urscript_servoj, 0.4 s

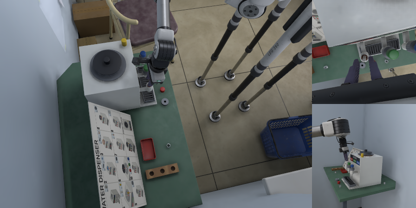R joints 38 102 -93 113 -92 81 -98, 716 136 212, 20 -3 -98, -10 -99 1, 24. Torso joints 680. Base. Camera 868 558 1121, -15 -32 -94, -95 30 5
servoj([0.6717, 1.7739, -1.6258, 1.9779, -1.6125, 1.4147, -1.7191])
rq_move(200)
set_torso([0.680])
set_base([0.000, 0.000, 0.0000])

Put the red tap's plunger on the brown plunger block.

servoj([0.6630, 1.7427, -1.6765, 1.9838, -1.6640, 1.3826, -1.7001])
set_base([0.000, 0.000, -0.0003])
